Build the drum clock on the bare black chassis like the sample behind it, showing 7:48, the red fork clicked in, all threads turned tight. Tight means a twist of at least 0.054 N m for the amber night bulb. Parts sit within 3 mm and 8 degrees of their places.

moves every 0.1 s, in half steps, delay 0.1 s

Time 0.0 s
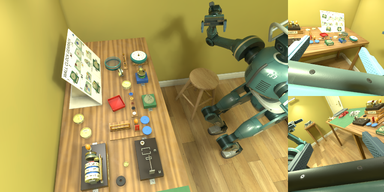C552 R605648489475507403406522526110e642713562 L649637366407507536536501593110e698701312

hold
B502501499
B508505496
B516510492
B524516488
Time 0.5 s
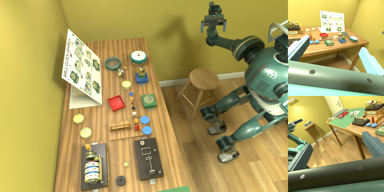C552 R604648488475507403406522526110e641713561 L647637365407506537537501593110e696701311

B532520484
B539524481
B545528478
B550531475
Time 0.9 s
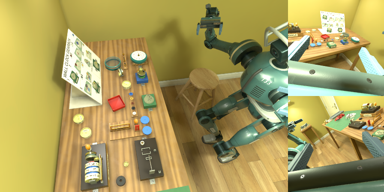C552 R595648481470507405407522531110e636713553 L632637355409507541541501591110e681701300

B555534472
B558535471
B560536471
B560537470
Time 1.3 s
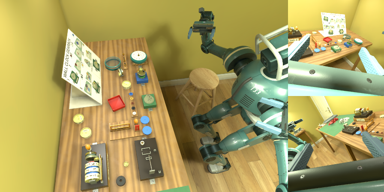C552 R577648468461507408411522539110e624713534 L603637339413507549550501587110e643701279

B560537470
B559536470
B557534472
B553532474
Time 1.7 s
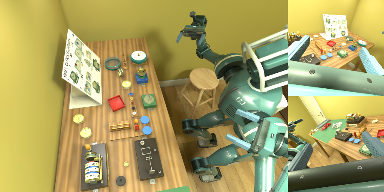C552 R560648457454507412414522547110e612713520 L574637327418507557557501582110e609701264

B549530476
B543527478
B536523482
B529518485
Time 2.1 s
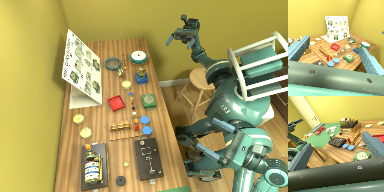C552 R546648450448507415417522552110e602713509 L552637320422507562562501578110e583701254

B522513489
B513508493
B505504497
hold
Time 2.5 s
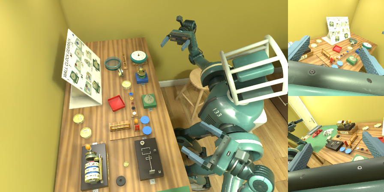C552 R541648448446507416419522554110e599713506 L544637318423507564564501577110e574701251

hold
hold
hold
L496506509498502499470
L488514523497502498500
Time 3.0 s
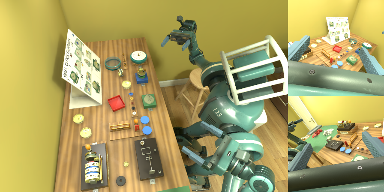C552 R542648448446507416419522554110e599713506 L544637318423507564564501577110e574701251

L477526545495504496500
L469536566492508494500
L459546582490510493500
L455552591489512492500e486472499
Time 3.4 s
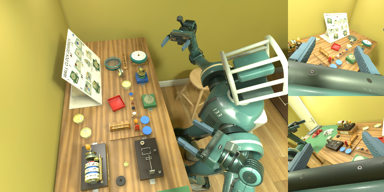C552 R541648448446507416419522554110e599713506 L540642326425511566566502575082e575700250

L453556597489512492500e450474518
L453554597489512492500e418482541
L452554599489512492500
L451554600489512492500
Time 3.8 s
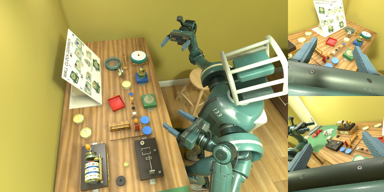C552 R541648448446507416419522554110e599713506 L530653346432521570572503569080e566695254

L450556602489512492500
L450556602486512492500
L449556599486512492500
L449556599489512492500
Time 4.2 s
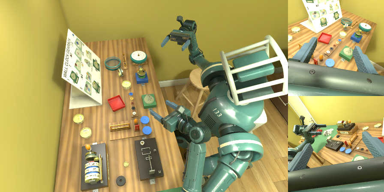C552 R541648448446507416419522554110e599713506 L519665367439532573578505563080e547696269

L450556602489510492500
L448556604487510491500
L448556604487512491500
L448556601489512492500
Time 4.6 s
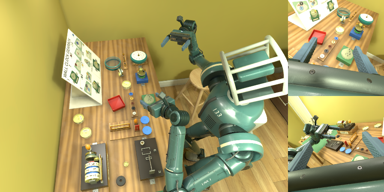C552 R541648448446507416419522554110e599713506 L507678390449544574584505555080e534700291

L448556601489512492500
L447556602487512491500
L448556601487512491500
L447556602488510493500
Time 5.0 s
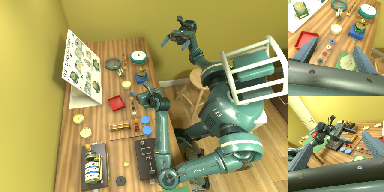C552 R541648448446507416419522554110e599713506 L498689408458552574588504548080e530700304

L448556601488510493500
L448556601489510492500
L449556599489512492500
L452554596489510492500
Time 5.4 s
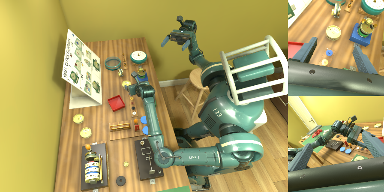C552 R541648448446507416419522554110e599713506 L485702431468562572592502539080e528697331

L459550582490508493500
L468546563494506495500
L480536540
L489522522
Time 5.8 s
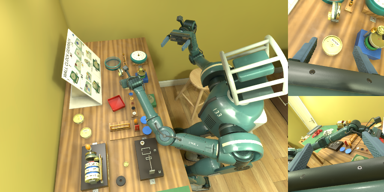C552 R541648448446507416419522554110e599713506 L478713446475568569594500534080e533693349

L496510509500500500500
hold
hold
hold
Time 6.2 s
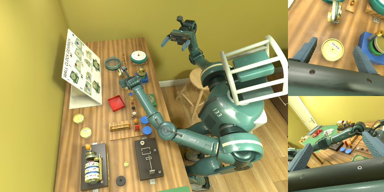C552 R541648448446507416419522554110e599713506 L477715448475568569594500534080e533693351

L498506499
L498512499
L497522500
L496528502
L496534502
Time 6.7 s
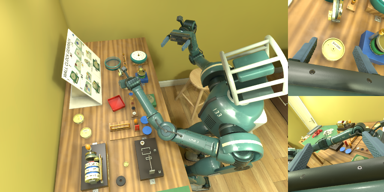C552 R541648448446507416419522554110e599713506 L477717448475568569594500534080e534694351

L498534503
L499528504
L499518504
L499508502
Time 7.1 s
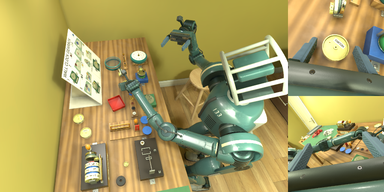C552 R541648448446507416419522554110e599713506 L476724449475568569594500534080e535697352

hold
hold
L500500500500500500472
hold
hold
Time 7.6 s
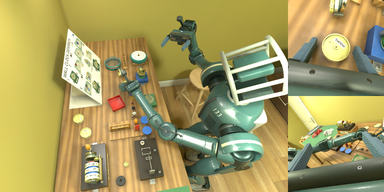C552 R541648448446507416419522554110e599713506 L476725449475568569594500534074e535698352

hold
hold
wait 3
L500498500
L500492497
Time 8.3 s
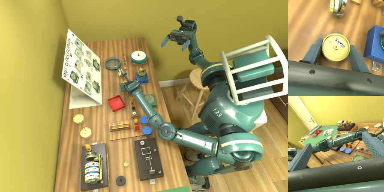C552 R541648448446507416419522554110e599713506 L476725449475568569594500534057e535698352

L502480494500498497500
L504468488499494494500
L510454470502486487500
L515444446504478478500
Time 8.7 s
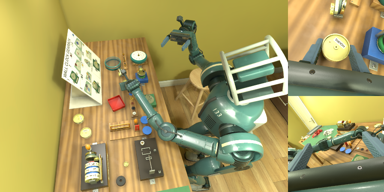C552 R541648448446507416419522554110e599713506 L477720447475569568593497536057e533696348

L522440419507468468500
L531442401508458456500e479508410
L534454386510452450500
L535466385508450449500
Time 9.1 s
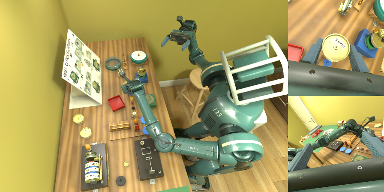C552 R541648448446507416419522554110e599713506 L482708430475571566577473558057e528697330

L532482392507454453500
L530494405506460458500
L521504431505470466500
L514508458503480480500
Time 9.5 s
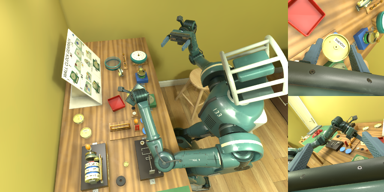C552 R541648448446507416419522554110e599713506 L488704409478574563544450575057e529701314

L509506482
L498508486501496496500
hold
hold
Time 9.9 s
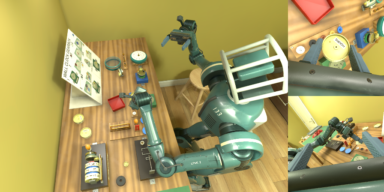C552 R542648450446506416419522554110e599713506 L490704407478575562537447576057e529701313

L494506488
R498490493e500492500 L494500488e501496498
R496478492e500480500 L494488488e501484498
R499464492e500464500 L496470489e501468498
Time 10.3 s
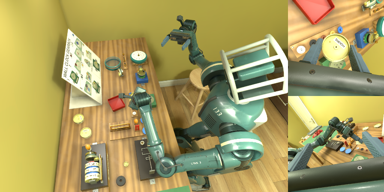C552 R541646449446507416419522554110e599711506 L490703406479575562536447577057e529700313

R500454497e502454501 L500454497e500456500
R500444503e500444503 L500444503e499446502
R500442500e499442504 L500442500e498444503
R501450498e500450503 L500450500e499450502
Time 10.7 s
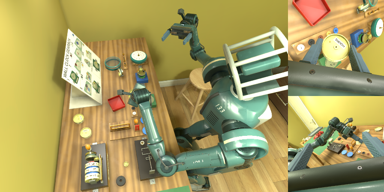C552 R541637448446507416419522554110e599703506 L489694405479575562536447577057e529693312

R500458500e500458500 L500456500e499456502
R499458502e500458500 L500458500e500458500
R500458500e500458500 L500458500e500458500
R500462500e501462498 L500462500e500460500
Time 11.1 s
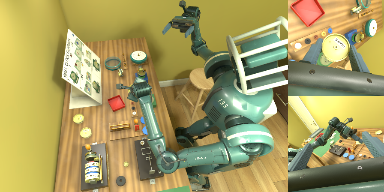C552 R541626448446507416419522554110e599691507 L490683405479575562536446577057e529681313

R500460500e500460497 L500460500e500458500
R500456500e498458499 L500458500e500456500
R500456500e500456500 L500456500e500456500
R500460500e500460500 L500458500e500458500
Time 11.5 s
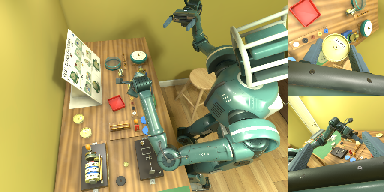C552 R541617448446507416419522554110e599682507 L490674405479575562536446577057e529672313

R500466500e500466497 L500464500e500462500
R500476500e499478494 L500476500e501472498
hold
R500498500
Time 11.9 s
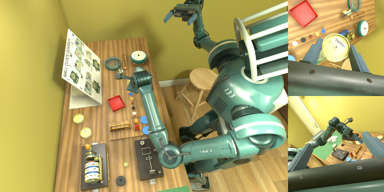C552 R541612448446507416419522554110e599678506 L489669405479575562536447577057e529666313

hold
hold
hold
R498508493503500500495 L503500490500494493500
R493522485504500498500 L507502478501486486500
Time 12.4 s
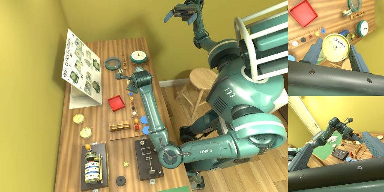C552 R541612448446507416419522554110e599678506 L490669405479575562535446577057e529666312

R487546471507500498500 L512508454501472471500
R479566457511500496495 L519516434504460458500
R472584444516500495500 L525524416506448445500
R469596437519500494495 L527530406506442438500
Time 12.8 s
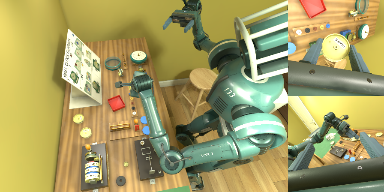C552 R538623441446514417419520555100e600682504 L493672395483578560503440580057e532670303

R469602435519500494500 L528536401507438433500
R469604435518500493495 L529542400505438432500
R469604435519502494500 L529546400505438432500
R469604435519502494495 L531548401505436432500
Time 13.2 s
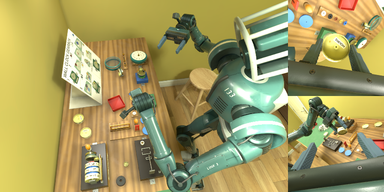C552 R532641430447525419420517557090e602683504 L498678377492580559450446568057e537675292

R469602437519500494500 L531552404505438432500
R469602437519500494495 L528556404505438432500
R467602436520502493500e442508487 L527560403507438433500
R467602436520502493495 L527562406506438435500e580522435
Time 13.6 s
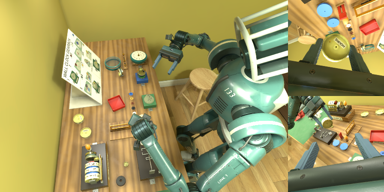C552 R525663416448538423421512560080e599678506 L504689356504579562407479532057e550682277

R466602435519500494500 L525566412505444439500
R465602437519500494495 L521568424504452448500
R465602437519502494500 L516560442503464462500
R467600436519502494496 L511548461502478477500
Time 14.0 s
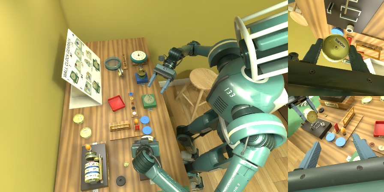C552 R518685403450551430421508561070e585690496 L510702338510573568403521492057e566685264

R469600437519502494500 L505532479501490488500
R468600439519502494500 L502518491
R472590444518500493500
R474576454515500493500 L500502500
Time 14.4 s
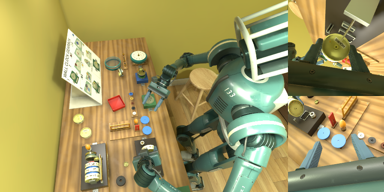C552 R511706390452562438422503563066e576701481 L511710333510570570407532482057e572686261

R481552469510500497500
R490534480506500499500
R496516492503500500500
hold
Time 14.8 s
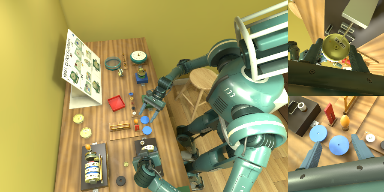C552 R507718382454568443422500563066e572706472 L511710332510571570407532482057e572686261

hold
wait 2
L498502496
L499506492
L499508487
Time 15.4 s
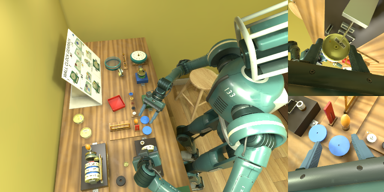C552 R507719382454568443422500563066e572705472 L511710332510571570407531482057e572686261

L501508486
L502506487
L501504488
L503502490
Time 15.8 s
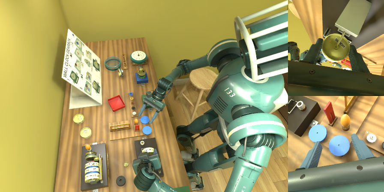C552 R507719382454568443422500563066e572705472 L511712330510570570407531482057e573686260

L501502488
hold
hold
L500502493
L500504497
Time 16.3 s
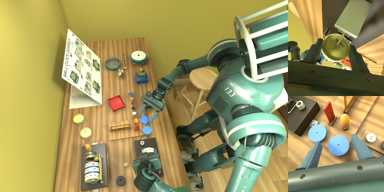C552 R507719382454568443422500563066e572705472 L511712330510570571407531482057e573686260

L500502497
L498498499
L500498500
L502498501
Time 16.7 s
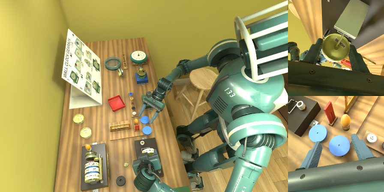C552 R507719382454568443422500563066e572705472 L511712329511571570407532482057e573686260

L502502501
L500504500
hold
L497502498
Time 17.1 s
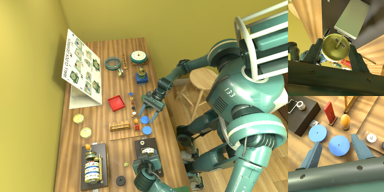C552 R507719382454568443422500563066e572705472 L511712329510571570407531482057e573686260

L499502494
L502500491
hold
hold
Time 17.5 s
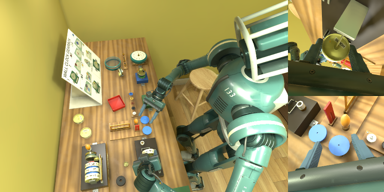C552 R507719382454568443422500563066e572705472 L511712328510571570407531482057e574685260

hold
L502498491
L503498482501500496500
L507500468503498490500
L508500459503500482500
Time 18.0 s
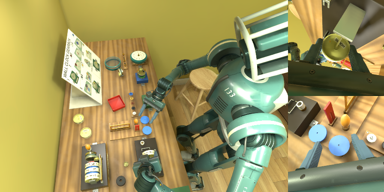C552 R507719382454568443422500563066e572705472 L512712327511570570407532482057e574685259

L509500454503500480500
L509500454503500480500
L508500459503500482500
L507500463503500485500
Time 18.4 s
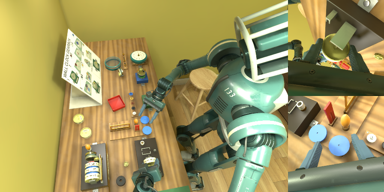C552 R507719382454568443422500563066e572705472 L513712318520567572412545483057e575683258

L505500474502500491500
L503500485501500496500
L502500494
hold
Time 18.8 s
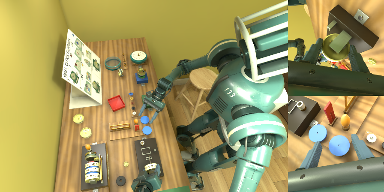C552 R507719382454568443422500563066e572705472 L515712312525564573416551483057e575682257

hold
L498500499500500500510
hold
L500500500
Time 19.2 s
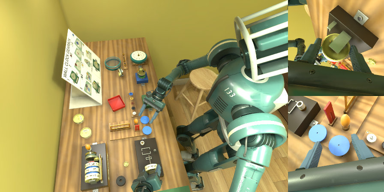C552 R507719382454568443422500563066e572705472 L515712312525564573416552483067e575682257

hold
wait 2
R497508500500502500500 L498494496
R495514504 L496488492
R495518504 L493476485499502502500
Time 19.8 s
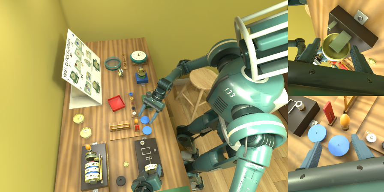C552 R506720382454568443423500564066e572706472 L514711311525564573416552483067e575682257

R494516501500500500478 L493468480498506506513
R498512499 L491462481494514515500
L492462484491524526500
L490468493488538541500
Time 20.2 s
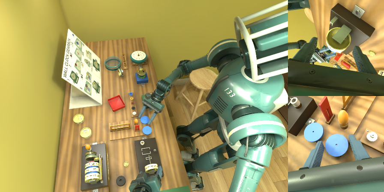C552 R506723382454568443423500564052e573706472 L513704308525567570411545488080e573679256

L491474498483548550500e484476498
L492478504482552554500e488476496
L489476504481552556500
L488478506483554557500
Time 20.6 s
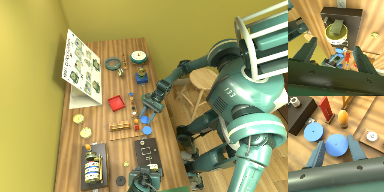C552 R506723382454568443423500564049e573706472 L511698308517585551403507522080e569674256

L487476508483554557500
L487474508483554557500
L485474507481552556500
L485474507481552556500
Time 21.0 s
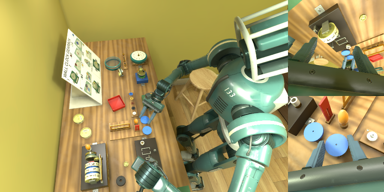C552 R506723382454568443423500564049e573706472 L508694309500593537418479554080e569672255

L484472511482554559500
L484470511482554559500
L484470511483554557500
L486468512484554555500e527494487
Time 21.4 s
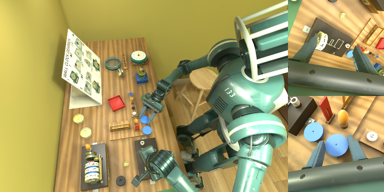C552 R506722382454568443423500564049e573706472 L505688311474592529458462583080e572669253

L487468515483554557500
L487468515483554557500
L487466515483554557500
L487464515483554557500
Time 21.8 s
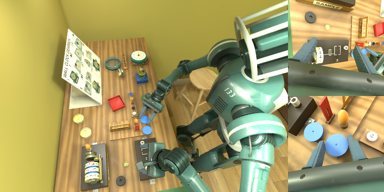C552 R506722382454568443423500564049e573706472 L502680314448578534515469594080e582666248

L488466516481552556500
L491470516483548550500
L494474515488540543500
L496480509492530531500
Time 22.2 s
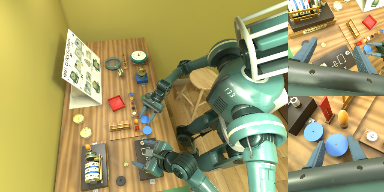C552 R506722382454568443423500564049e573706472 L500674317437564544550490586080e588661246

L498488506496518519500
L498494503498508509500
hold
hold
